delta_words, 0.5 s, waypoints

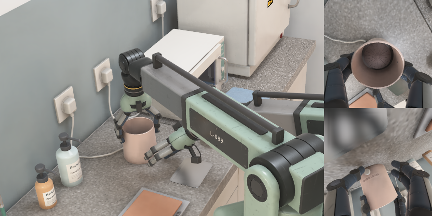R -73 935 1261, -67 71 22, -61 -35 -71, 60, tips 0 -39 146, 12 38 147, -12 38 147. L -130 889 1329, -2 100 8, 96 0 29, 90, tips 0 54 146, 12 -53 147, -12 -53 147. Camera 972, -4 52 85, 100 7 0

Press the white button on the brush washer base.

R left 22 down 2 away 12 open 1t500499500i500501500m500501500 L right 0 close 14t500488500i500510500m500511500
